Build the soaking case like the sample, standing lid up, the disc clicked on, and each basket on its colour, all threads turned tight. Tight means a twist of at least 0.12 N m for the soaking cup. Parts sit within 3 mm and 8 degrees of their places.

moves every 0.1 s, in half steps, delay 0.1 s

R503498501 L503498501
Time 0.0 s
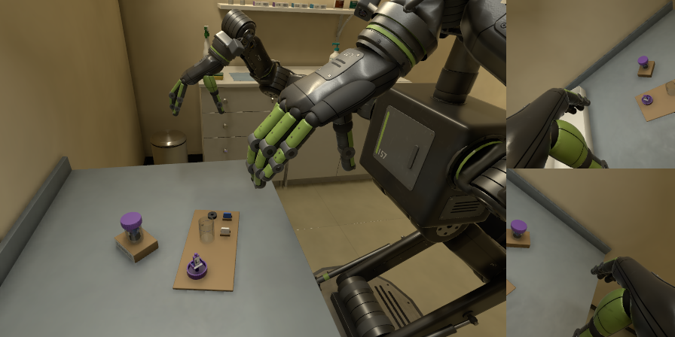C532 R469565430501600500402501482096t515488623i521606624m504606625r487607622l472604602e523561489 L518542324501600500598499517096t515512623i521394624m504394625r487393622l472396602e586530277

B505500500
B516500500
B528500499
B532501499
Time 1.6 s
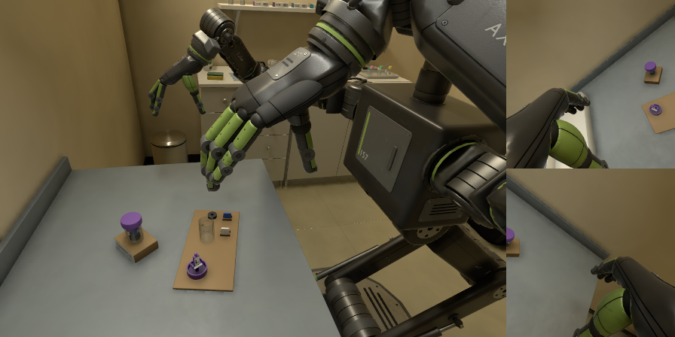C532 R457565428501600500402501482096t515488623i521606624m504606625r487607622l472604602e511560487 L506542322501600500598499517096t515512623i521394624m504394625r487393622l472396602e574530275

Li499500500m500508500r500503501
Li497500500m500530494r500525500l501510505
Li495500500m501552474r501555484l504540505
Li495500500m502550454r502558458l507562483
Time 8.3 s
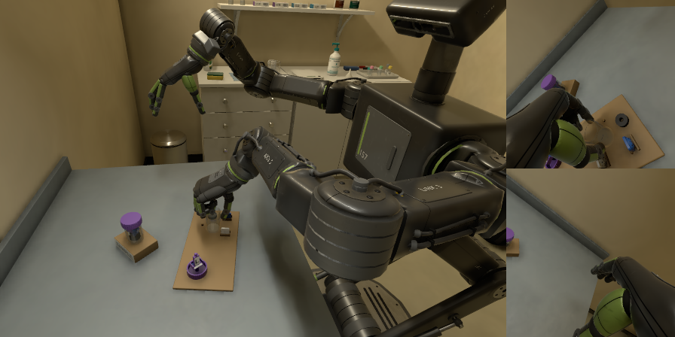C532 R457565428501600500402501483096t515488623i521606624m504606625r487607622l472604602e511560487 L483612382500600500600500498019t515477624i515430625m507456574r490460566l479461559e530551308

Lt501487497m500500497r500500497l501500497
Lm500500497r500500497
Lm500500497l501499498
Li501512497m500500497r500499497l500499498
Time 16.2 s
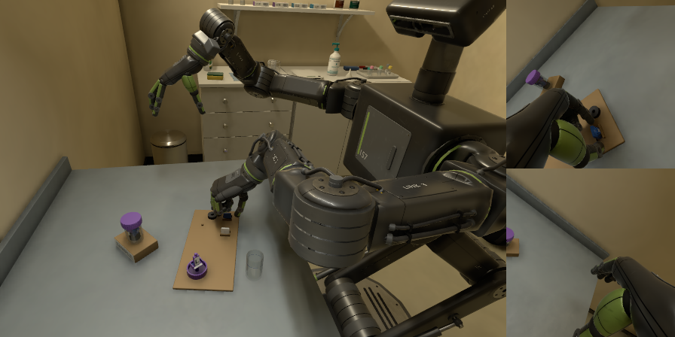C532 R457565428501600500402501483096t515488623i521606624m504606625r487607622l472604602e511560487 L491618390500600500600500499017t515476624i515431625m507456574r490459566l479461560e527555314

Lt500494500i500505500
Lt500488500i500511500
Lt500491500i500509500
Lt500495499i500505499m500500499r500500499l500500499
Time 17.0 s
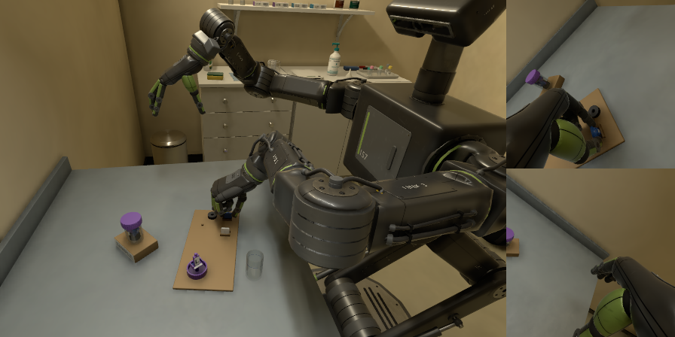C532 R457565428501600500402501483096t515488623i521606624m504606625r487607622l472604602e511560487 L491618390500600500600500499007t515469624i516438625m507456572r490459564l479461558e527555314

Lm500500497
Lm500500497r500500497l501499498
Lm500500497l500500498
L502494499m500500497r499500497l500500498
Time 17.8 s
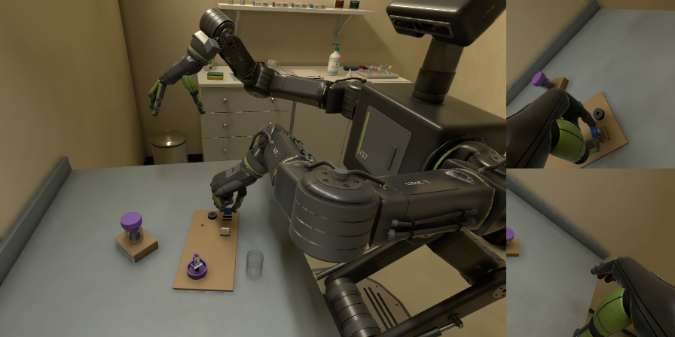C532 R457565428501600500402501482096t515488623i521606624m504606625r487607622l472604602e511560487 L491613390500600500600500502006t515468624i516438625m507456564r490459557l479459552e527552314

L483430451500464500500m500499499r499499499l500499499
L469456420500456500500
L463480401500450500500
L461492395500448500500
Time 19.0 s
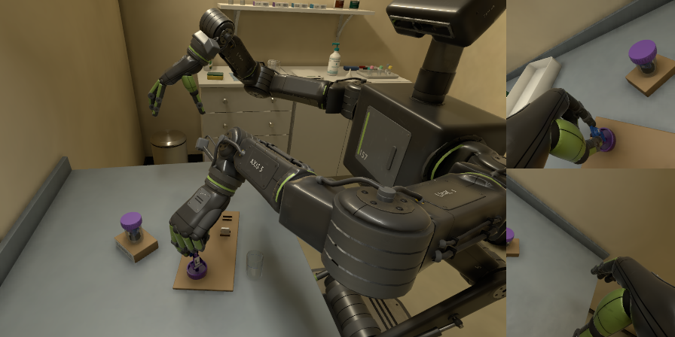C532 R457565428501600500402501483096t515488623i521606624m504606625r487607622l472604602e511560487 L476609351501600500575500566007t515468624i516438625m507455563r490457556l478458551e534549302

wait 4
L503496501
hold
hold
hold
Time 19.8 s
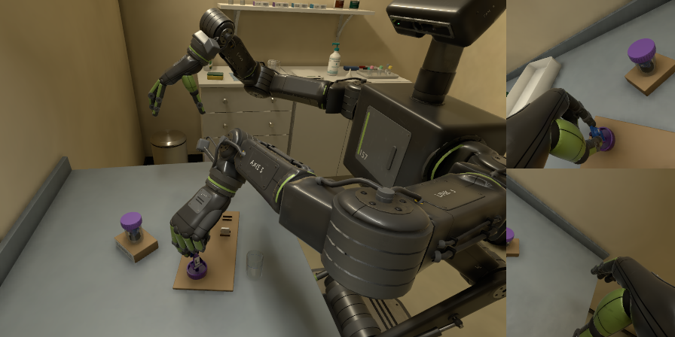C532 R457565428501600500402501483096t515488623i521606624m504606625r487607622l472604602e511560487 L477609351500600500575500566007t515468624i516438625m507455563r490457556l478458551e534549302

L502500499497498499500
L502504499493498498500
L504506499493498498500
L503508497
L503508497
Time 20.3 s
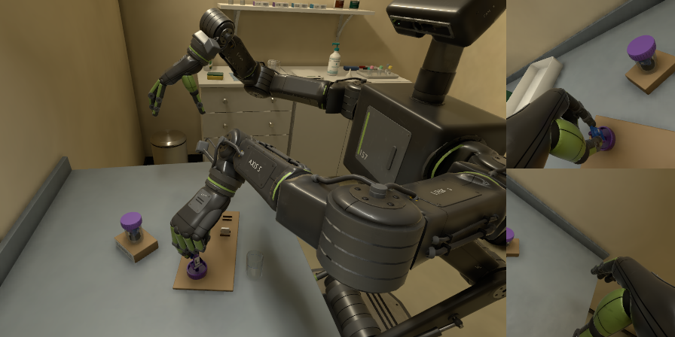C532 R457565428501600500402501483096t515488623i521606624m504606625r487607622l472604602e511560487 L477610351502600496574502567007t515468624i516438625m507455563r490457556l478458551e533549303

L503508497
L504508499
L504508499
L504506499
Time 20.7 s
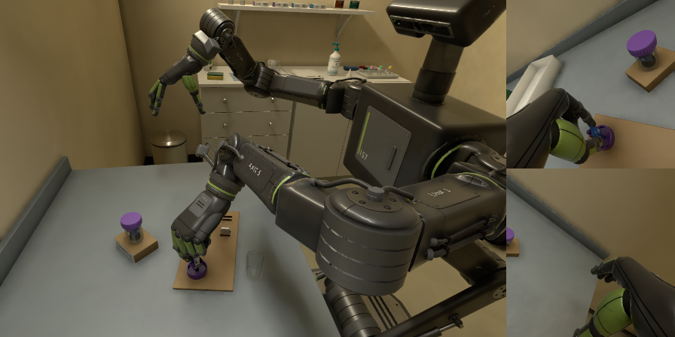C532 R457565428501600500402501482096t515488623i521606624m504606625r487607622l472604602e511560487 L477612351502600496574502567007t515468624i516438625m507455563r490457556l478458551e532550303

L504504499
L502502499t502488497
hold
hold
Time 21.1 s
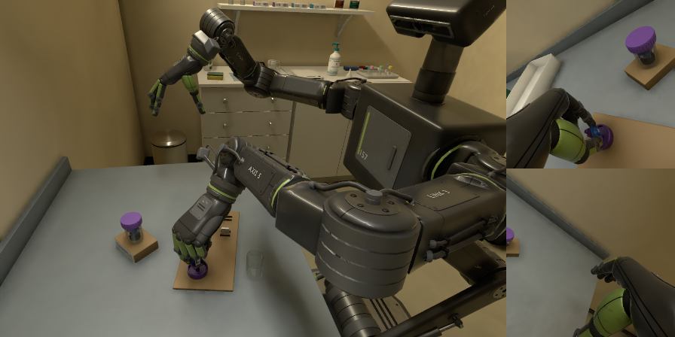C532 R457565428501600500402501482096t515488623i521606624m504606625r487607622l472604602e511560487 L477613351502600496574502567006t515468624i516438625m507455563r490457556l478458551e532551303

Lt502490497i501509497
Lt500497499i500503499
L502498499t500501500i500499500
Lt500503500i500497500
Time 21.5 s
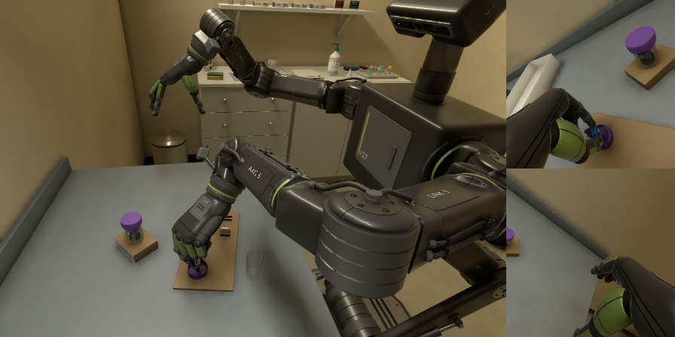C532 R457565428501600500402501483096t515488623i521606624m504606625r487607622l472604602e511560487 L477613351502600496574502567007t516468624i516438625m507455563r490457556l478458551e532551303

Lt500503500i500497500
hold
Lt500502500m500501503r500501502l500501502
L502496499m500501506r500501504l500501503
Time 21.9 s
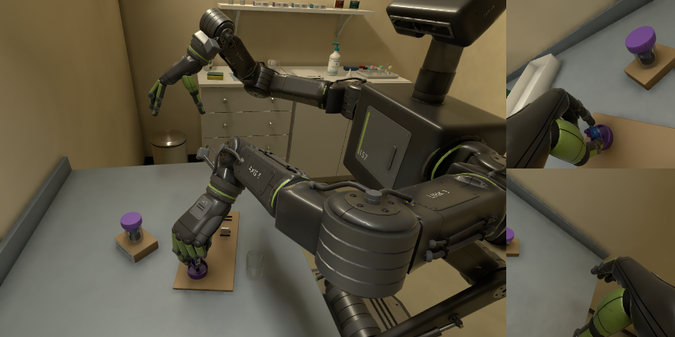C532 R457565428501600500402501483096t515488623i521606624m504606625r487607622l472604602e511560487 L477613351502600496574502567012t515471624i516434625m507455563r490457556l478458551e532551303

L502494499m499500506r500503505l501503504
L501486497m499500503r500501506l501501505
L504480499m500500502r500500504
L506480506m500500502r500499503l500500503
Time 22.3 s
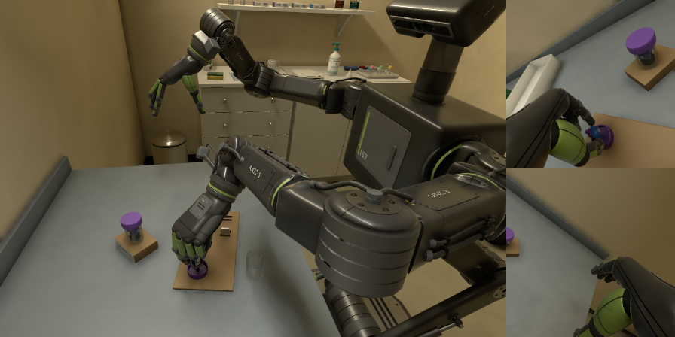C532 R457565428501600500402501482096t515488623i521606624m504606625r487607622l472604602e511560487 L477612351502600496574502567013t515472624i516434625m506456569r490460561l479461555e533551303

L512484515m500500502r500500502e497486510
L515492518m500500502r500500502l500500502
L514498516i499500500m500500502
L510506509m500500502r500500501
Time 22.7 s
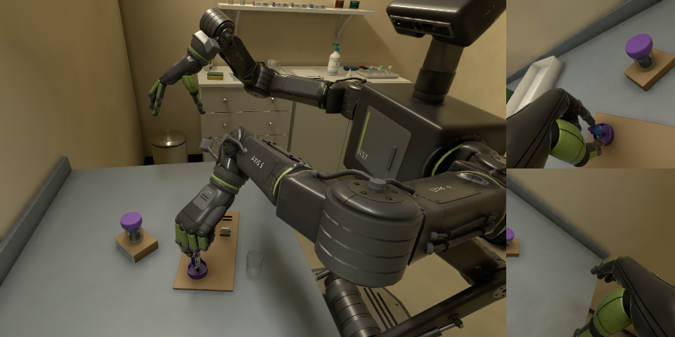C532 R457565428501600500402501483096t515488623i521606624m504606625r487607622l472604602e511560487 L479609353501600496574502567013t515473624i516434625m506456571r490459565l478461559e532548304

L504512501m500500502
L505516496m500500502
L506522494
L507526495
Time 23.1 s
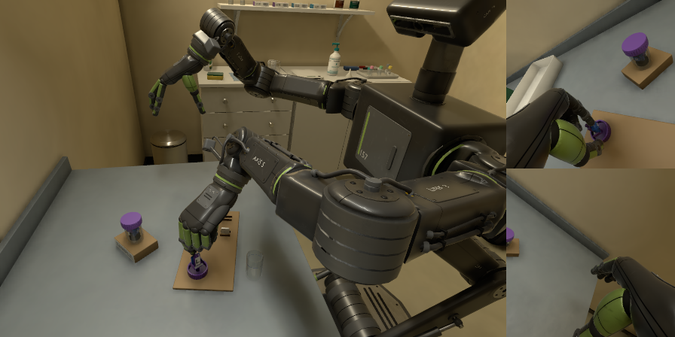C532 R457565428501600500402501483096t515488623i521606624m504606625r487607622l472604602e511560487 L480610354500600496574503567013t515473624i515434625m506457573r490459566l478461560e532549305

L509528495501500496500i500498501
L512528498
L513528500
L513528502i500497501
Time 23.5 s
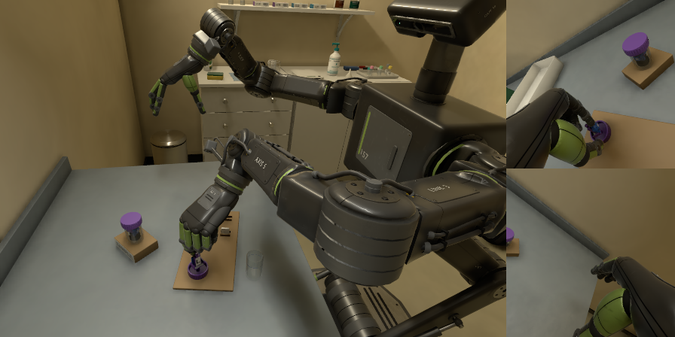C532 R457565428501600500402501483096t515488623i521606624m504606625r487607622l472604602e511561487 L480610354499600495574504567012t515473624i515435625m506456574r490459566l478461560e532549305

L515528501i500498501
L513528502
L510526499i500500501
L505518496
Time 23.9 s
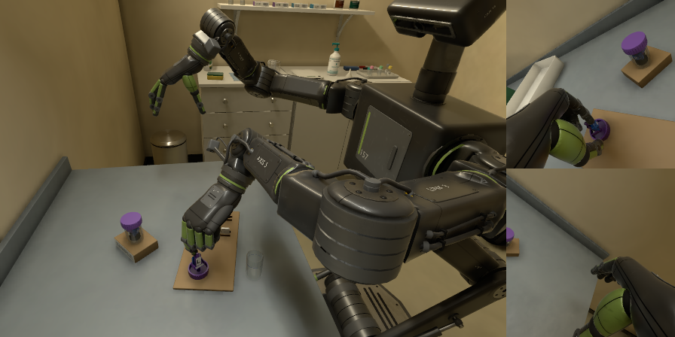C532 R457565428501600500402501483096t515488623i521606624m504606625r487607622l472604602e511561487 L481610355499600494574505567014t515473624i515431625m506456574r490459566l478461560e531549305

L502508495i500502501
L499496498i500502501
L499486498i500502500
L500486500i500502500
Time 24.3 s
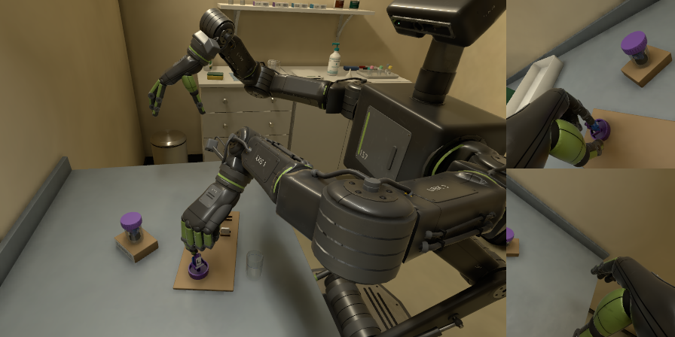C532 R457565428501600500402501483096t515488623i521606624m504606625r487607622l472604602e511561487 L481610355500600495574503567014t515473624i515432626m506456574r490459566l478461560e532549305

L502490499i500501499
hold
hold
L502484499
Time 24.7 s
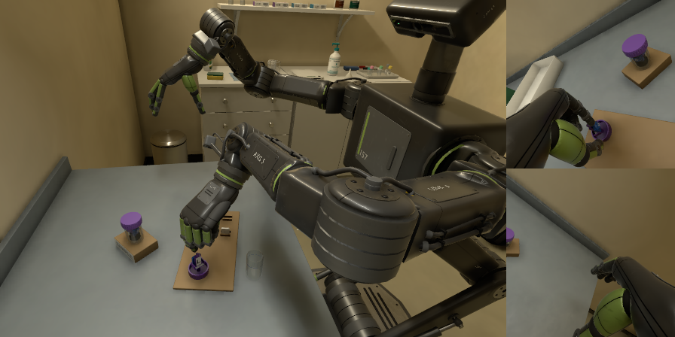C532 R457565428501600500402501482096t515488623i521606624m504606625r487607622l472604602e511560487 L480608355502600495574502567013t515473624i515434625m506456574r490459566l478461560e532548305

L505470502500504500500t500503500i500497500e504478501
L514464521500518500500
L524468543503534501500
L529478558504548501500
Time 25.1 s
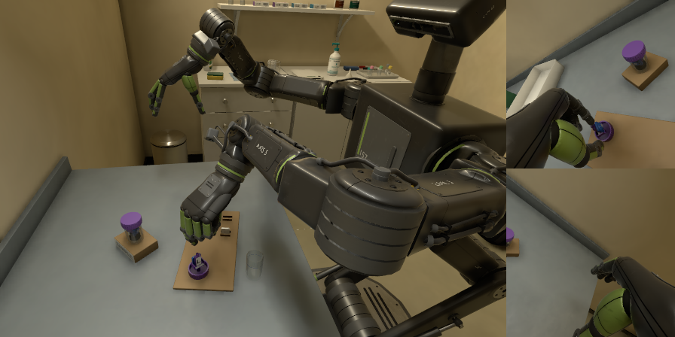C532 R457565428501600500402501483096t515488623i521606624m504606625r487607622l472604602e511561487 L481603357502600495578502563016t515475624i515432625m506456574r490459566l478461560e533545305

L532492561504556501500
L531508559504560501500
L530522555504558499500e502516489
L523538541502550499500e501520491
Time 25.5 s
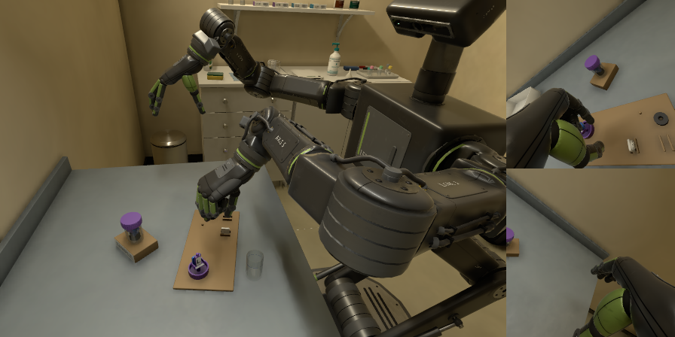C532 R457565428501600500402501483096t515488623i521606624m504606625r487607622l472604602e511560487 L488601370500600498596501527017t515476624i515431625m506456574r490459566l478461560e533545304

L516550526502540499500
L508544512502524499500
L503532503
L502514499
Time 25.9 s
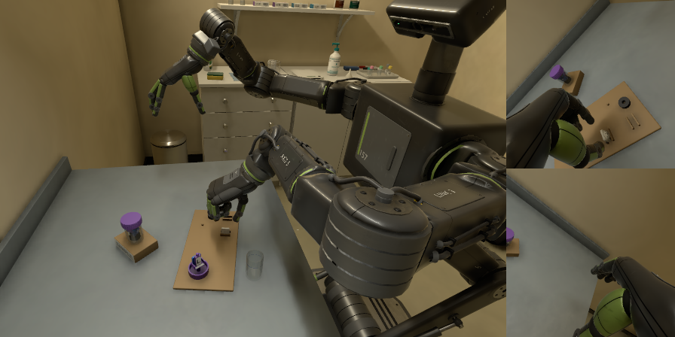C532 R457565428501600500402501483096t515488623i521606624m504606625r487607622l472604602e511561487 L491611377500600499600499498017t515476624i515431625m506456574r490459566l478461560e533550302

hold
hold
L501510497503500501500
L501524496
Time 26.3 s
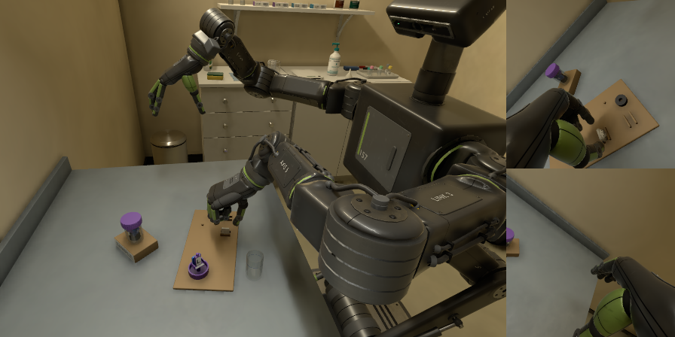C532 R457565428501600500402501482096t515488623i521606624m504606625r487607622l472604602e511561487 L491613377500600499600500498017t515476624i515431625m506456574r490459566l478461560e533551302

L501528496
L501522497503498501500
L502510499
L504502499500500500500
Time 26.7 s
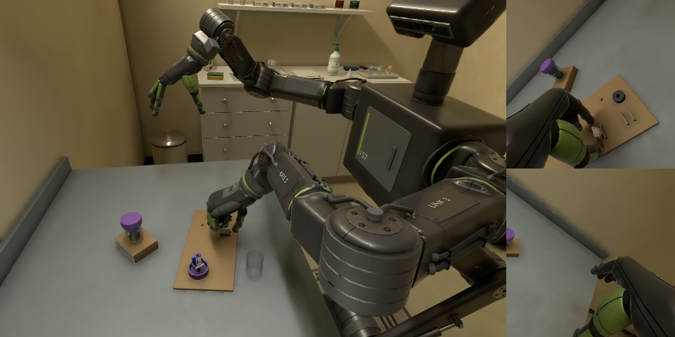C532 R457565428501600500402501482096t515488623i521606624m504606625r487607622l472604602e511561487 L491618376500600500600500498017t515476624i515431625m506456574r490459566l478461560e533555301

hold
Lt500494500i500505500
Lt500488500i501511500
Lt500493500i500507500
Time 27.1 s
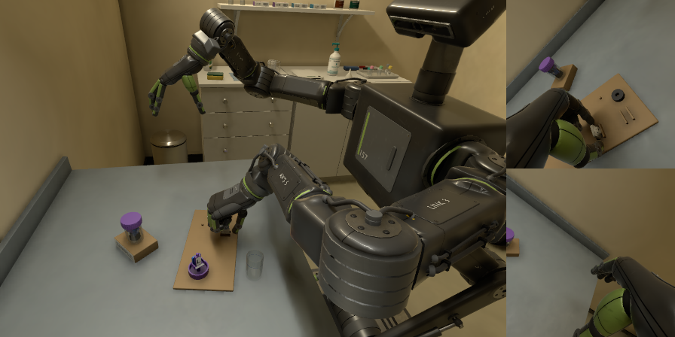C532 R457565428501600500402501483096t515488623i521606624m504606625r487607622l472604602e511561487 L491619376500600501600500498013t515473624i515434625m506456574r490459566l478461560e533556301

Lt500495499i500505499m500500499r500500499l501500499
Lt501492497i501509497m500500497r500500497l501500498
Lt501488496i502512496l501500497
Lm500500497r500500497
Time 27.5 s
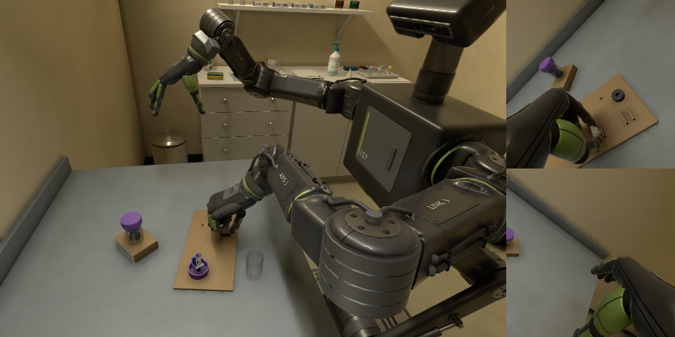C532 R457565428501600500402501483096t515488623i521606624m504606625r487607622l472604602e511561487 L491618376500600501600500498007t515469624i515438625m507456573r490459565l479460559e533556301

Lt501487497i502512496m500500497r500500497l500500498
Lm500500497l500500498
Lm500500497r500500497l500500498
hold
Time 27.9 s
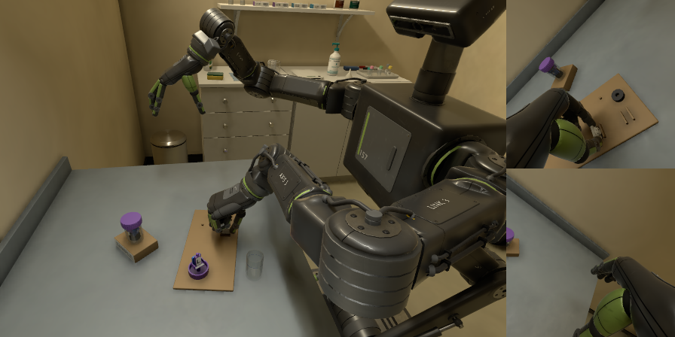C532 R457565428501600500402501483096t515488623i521606624m504606625r487607622l472604602e511561487 L491618376500600501600500498006t515468624i516438625m507456569r490460561l479460555e533556301

L502496499m500500497r500499497l500499498
L500480500500502500500
L500464500500508500500m500500497r500499498l500499498e506476494
L502452499500526500500e517472477
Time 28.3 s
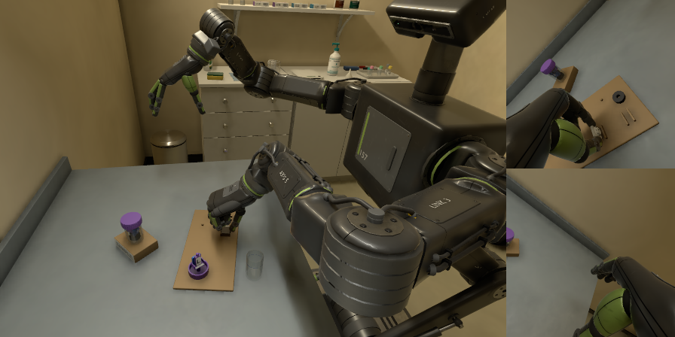C532 R457565428501600500402501483096t515488623i521606624m504606625r487607622l472604602e511561487 L491616376500600501600500497006t515468624i516438625m507456566r490459558l478459553e533555301

L503448497500548500500e528470467
L501450491500560500500m500499498r500499499l500499499
L498454488500566500500
L495462480500568500500
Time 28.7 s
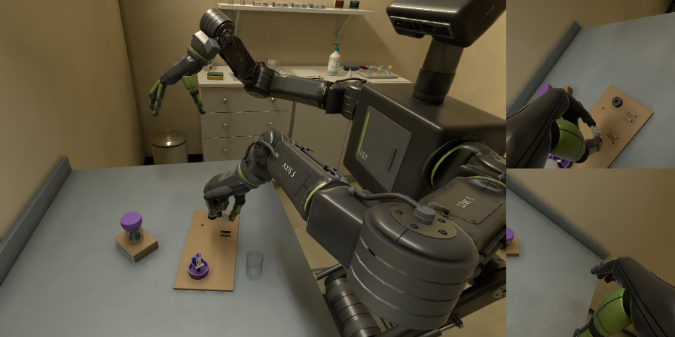C532 R457565428501600500402501483096t515488623i521606624m504606625r487607622l472604602e511561487 L491607376500600500595500468006t515468624i516438625m507456563r490458557l478459552e539549294

L493470473501568502500
L491478469501568502500
L491488467500568500500
L490494465500568500500
